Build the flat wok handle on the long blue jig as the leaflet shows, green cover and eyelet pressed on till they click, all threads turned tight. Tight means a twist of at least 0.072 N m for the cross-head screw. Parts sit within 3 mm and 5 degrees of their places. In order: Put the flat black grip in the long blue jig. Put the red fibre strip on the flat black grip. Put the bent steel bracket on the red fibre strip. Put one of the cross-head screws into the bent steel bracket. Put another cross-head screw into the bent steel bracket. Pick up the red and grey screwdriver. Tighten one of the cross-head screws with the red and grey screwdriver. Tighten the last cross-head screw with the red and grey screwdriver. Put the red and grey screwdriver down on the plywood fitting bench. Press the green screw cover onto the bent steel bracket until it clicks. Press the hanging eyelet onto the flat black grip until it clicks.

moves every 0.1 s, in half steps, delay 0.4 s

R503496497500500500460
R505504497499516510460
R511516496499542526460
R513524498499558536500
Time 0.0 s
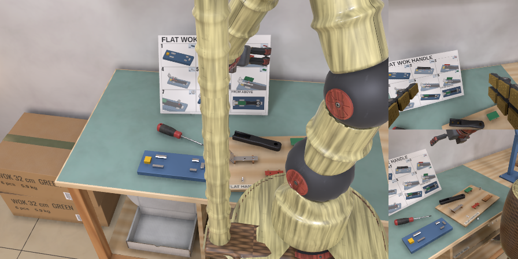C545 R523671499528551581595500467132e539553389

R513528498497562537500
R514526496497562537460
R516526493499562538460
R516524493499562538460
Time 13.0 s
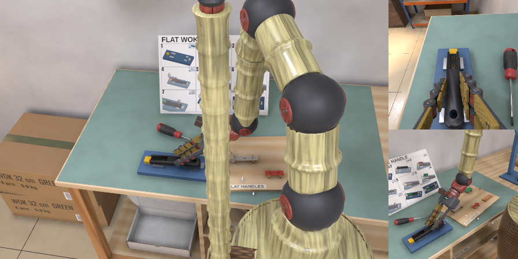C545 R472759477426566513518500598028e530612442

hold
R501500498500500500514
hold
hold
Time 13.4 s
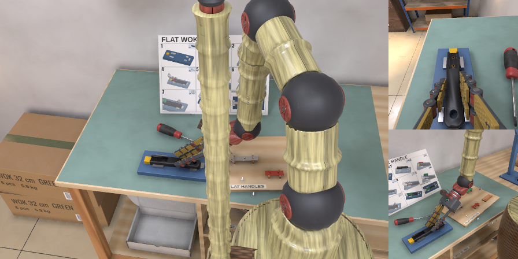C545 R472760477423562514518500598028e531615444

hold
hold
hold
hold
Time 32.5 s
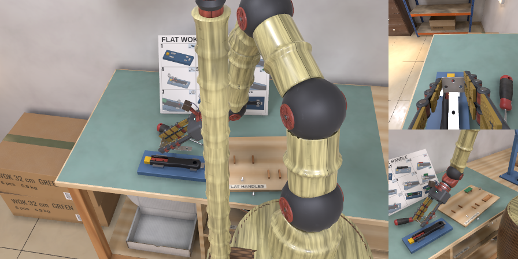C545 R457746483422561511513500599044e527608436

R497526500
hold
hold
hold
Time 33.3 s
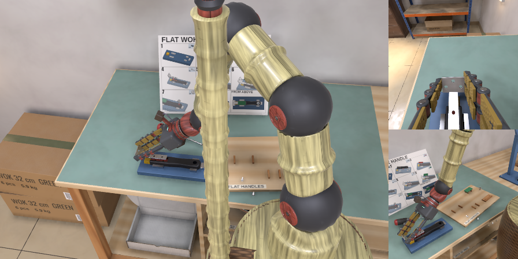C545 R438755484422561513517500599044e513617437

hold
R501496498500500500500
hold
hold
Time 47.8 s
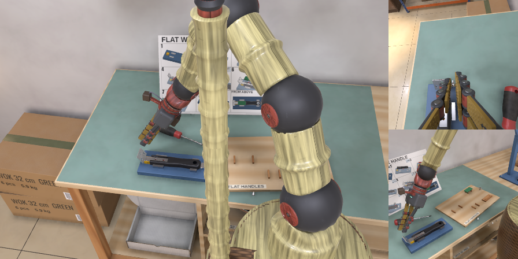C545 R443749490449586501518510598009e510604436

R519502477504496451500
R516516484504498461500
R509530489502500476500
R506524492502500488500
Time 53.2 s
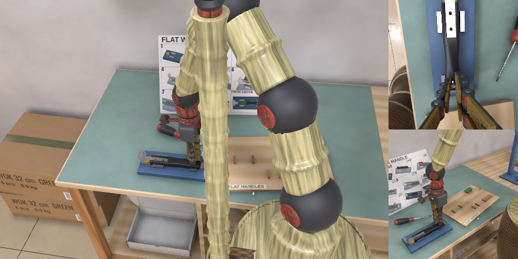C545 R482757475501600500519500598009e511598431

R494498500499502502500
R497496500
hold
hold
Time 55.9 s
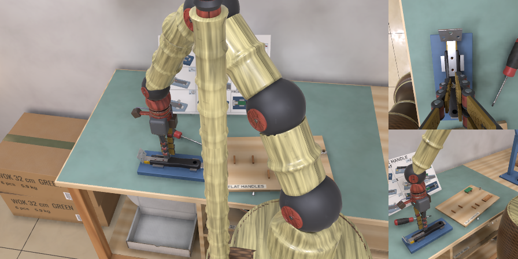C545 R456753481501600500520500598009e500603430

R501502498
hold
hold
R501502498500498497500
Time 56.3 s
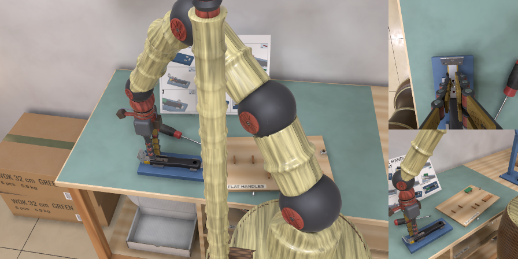C545 R448756482500600500520500598009e495607432

R500504497
R498502499
hold
R503496500500500500500
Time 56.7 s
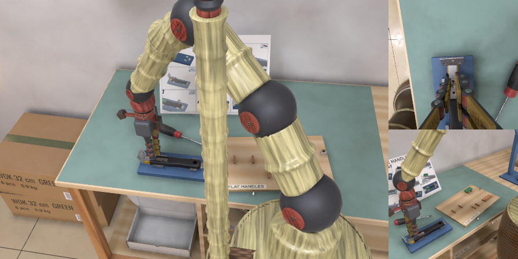C545 R448757482501600500519500598009e494607432

hold
hold
R501498496
R503500497
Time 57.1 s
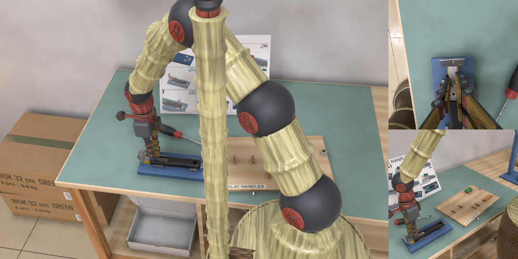C545 R448757482502600500519500598009e494608433

R501500498
R501500498
R501500498
hold
R501498498
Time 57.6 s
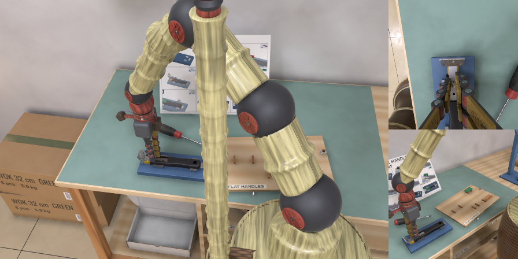C545 R448758482502600500519500598009e494608433

hold
hold
R503498497500500500510
R503496497
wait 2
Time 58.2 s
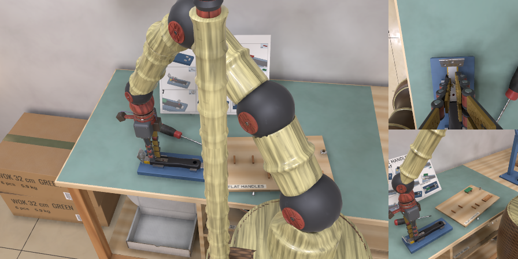C545 R448758482502600500519500598009e493609433

hold
hold
hold
hold
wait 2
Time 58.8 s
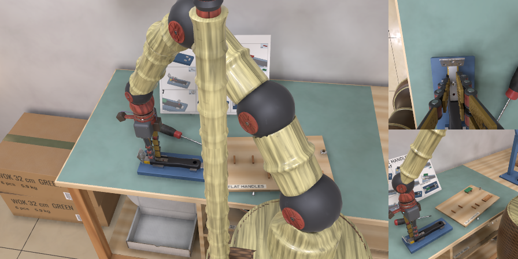C545 R448758482502600500519500598018e494608433

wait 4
R501468498500498500495
R503440497501494498500
R511436493503482500500
R524456487503466500500
R534474484504448501500
R538486483506434502500
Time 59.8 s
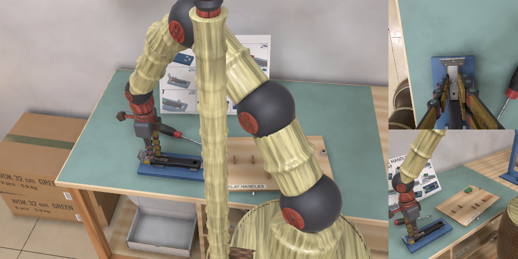C545 R448756482502600500519500598019e494607432

R541492480507430501500
R541490480509430502500
R541490480509430502500
R544492479507430501500
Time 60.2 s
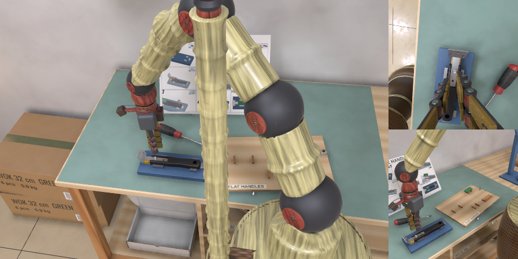C545 R453746480501600504488497599014e502598425

R542492481507430501500
R541492480507428501500
R541492480507428501500
R541492480507430501500
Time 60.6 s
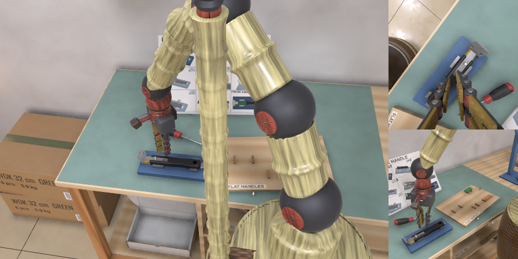C545 R462745476496599509439490579014e509593421

R542492478506430500500
R544494479504428498500
R542496481504428498500
R541498480505430497500
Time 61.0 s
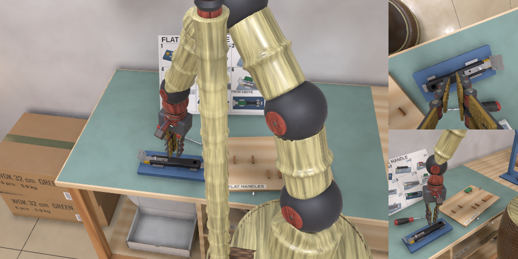C545 R471744472489599510408486536014e516589417

R542498478505430494500
R542498478505430491500
R542498478505430491500
R542500478506430490500
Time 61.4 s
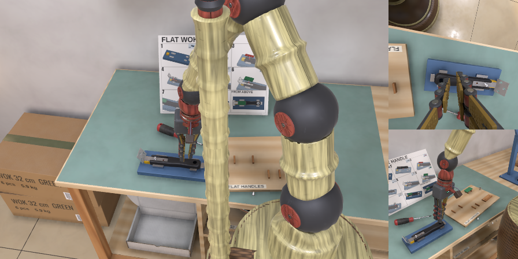C545 R480744468485599507402486484014e522587415

R542502481509430489500
R542502481508432488500
R544504479509432486500
R542504481510432485500
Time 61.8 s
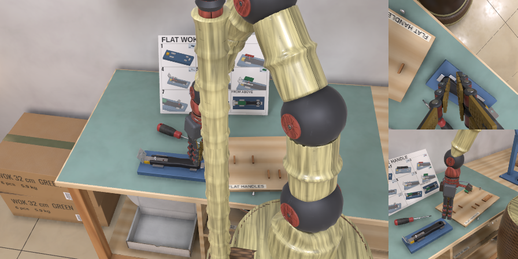C545 R489744463488599504423493437014e526586413

R542504478511432483500
R541504480513432482500
R542506478511434481500
R542508481511434481500
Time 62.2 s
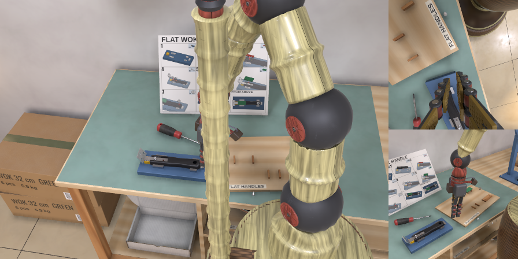C545 R496745460493600505458502409014e528585411

R541508482512434479500
R541508482514434480500e503506481
R541508480514434480500
R541508480512434479500
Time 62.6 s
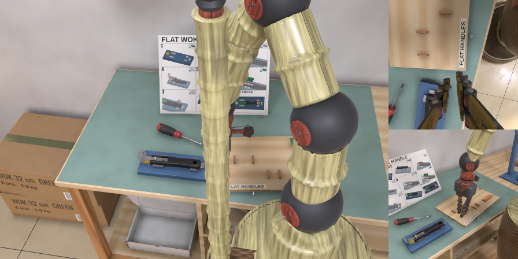C545 R507747455503599513515513402014e529585407

R542508481515434479500
R542508481515434479500
R541508480512434479500
R540508481512434479500
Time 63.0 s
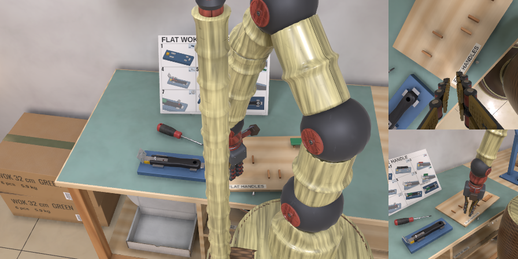C545 R514750452507597524558515420014e531586402

R535514483513440482500
R530520486510452485500
R519532490505470491500
R508542496501488496500
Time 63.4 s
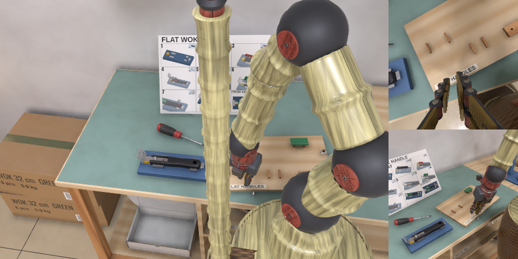C545 R523752448507593537591510459014e541592388

R503528497
hold
R501496498502500501500
hold
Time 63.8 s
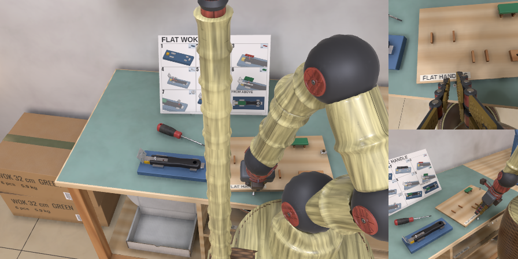C545 R529757446502589545600501495014e549602376

hold
R501506498
R503512500
R504512498
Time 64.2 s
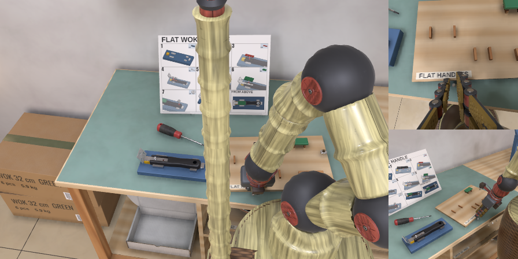C545 R529761446502589545600500496014e549606375

R503508497
R501506498
R501504498
hold
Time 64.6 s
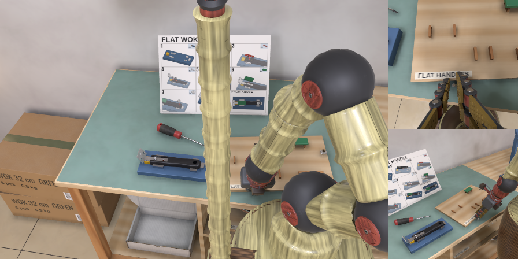C545 R529764446502589545600500496014e549608376

hold
R503498497500500500487
hold
hold
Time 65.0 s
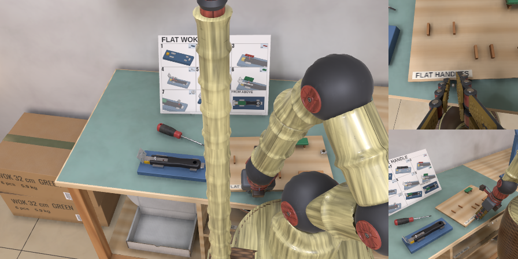C545 R530765446502589545600500496014e549609376

hold
R501496498
hold
hold
hold
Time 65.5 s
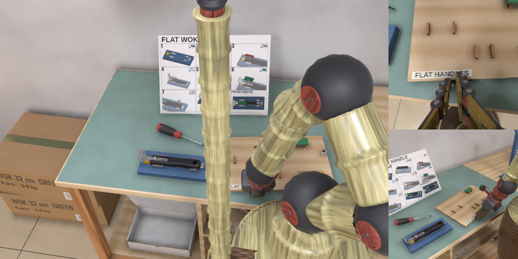C545 R530765446502589545600500496004e548609376

hold
hold
R501498498
hold
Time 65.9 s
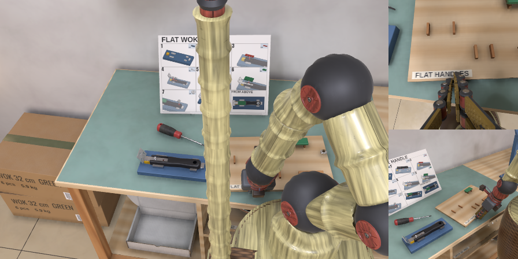C545 R530765446502589545600500496003e549609376

R501498498
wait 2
R501490498
R501478498
R501464498
R500456500498502499500
R502468504493508496500
R502484510486512491500
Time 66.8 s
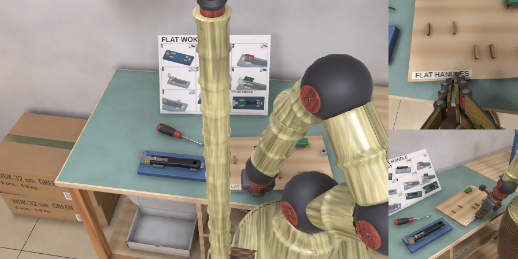C545 R530764446502589545600500496003e549608375

R501494514486516488500
R501496517486516488500
R501496514485516490500
R502496513483516489500
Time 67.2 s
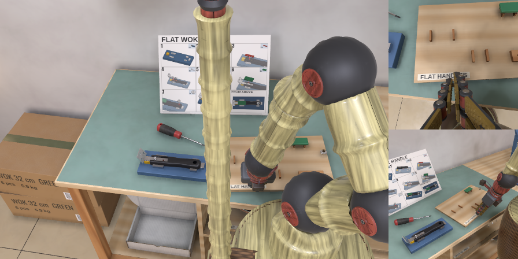C545 R530758446503590543600499494003e547600379

R502498513485518487500e460496566
R501500517482520487500
R502496520479522490500e469504571
R502500523477524493500
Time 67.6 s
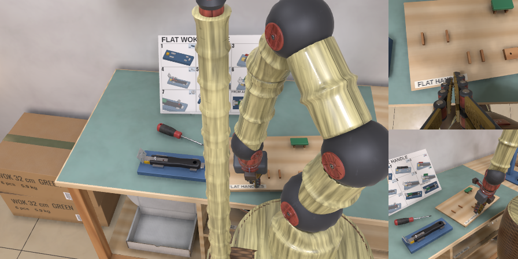C545 R530757450516594530598489481003e532591405

R499500523474526499500e493512567
R500502521475526508500
R499502523479526516500
R498504521481526523500
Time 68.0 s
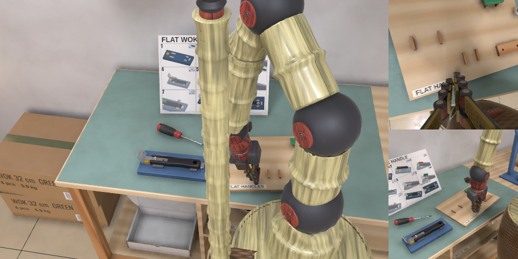C545 R530757454527595515593478471003e527592415

R498506521481526529500
R498506521483526533500
R496506523485526537500
R496506523486526538500
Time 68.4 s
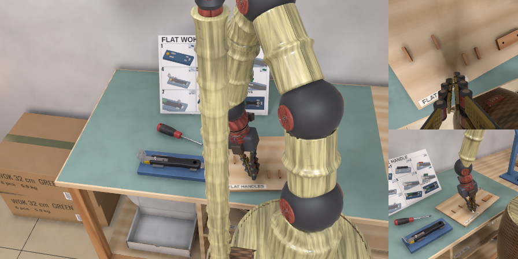C545 R529758459523597492587476458003e528593428

R498506521486526538500
R499504517487522531500
R499502507494512516500
R500498500
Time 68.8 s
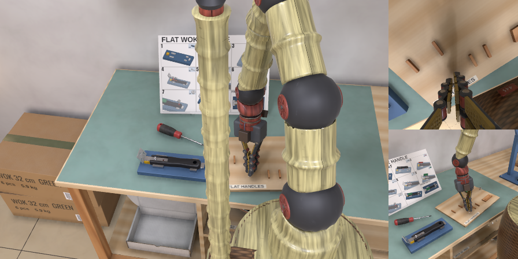C545 R528760465493597475581491442003e541598440

hold
R500496497500500500500
R503500497
R503506497
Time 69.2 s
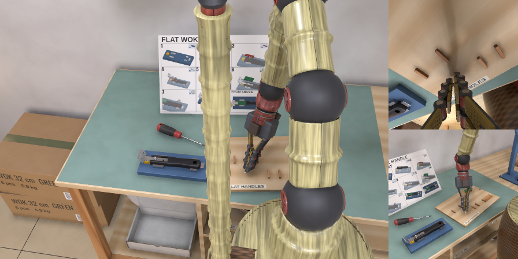C545 R528761468473592470574500433003e547602445

R501508496
R500506497
R501502498
hold
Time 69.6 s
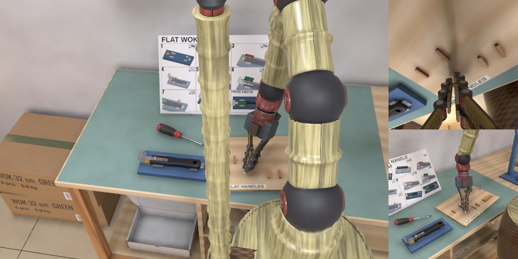C545 R528761468473592471574500432003e547602446

hold
hold
R500498497500500500512
hold
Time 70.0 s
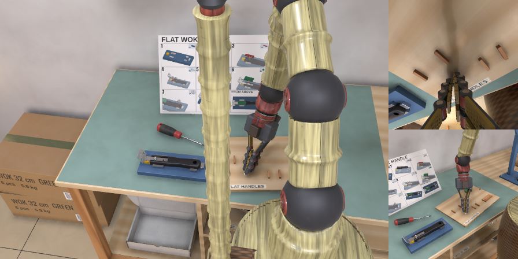C545 R528763468473592471574500432003e547603447

R501496498
hold
R503496497
hold
hold
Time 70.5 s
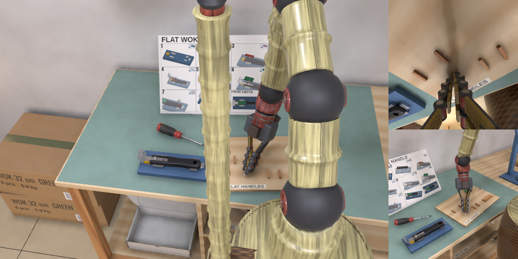C545 R527763468474592471574500432007e547603447

hold
hold
hold
R501496498
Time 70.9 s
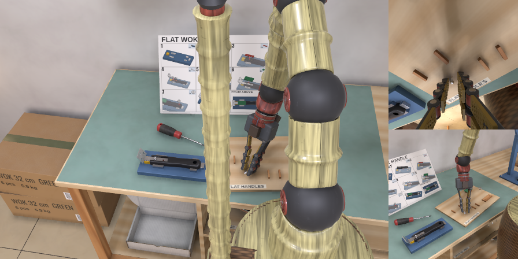C545 R528763468474592471574500432018e547603446

hold
R501494498
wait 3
R500486497500516497500
R500474497501534490500
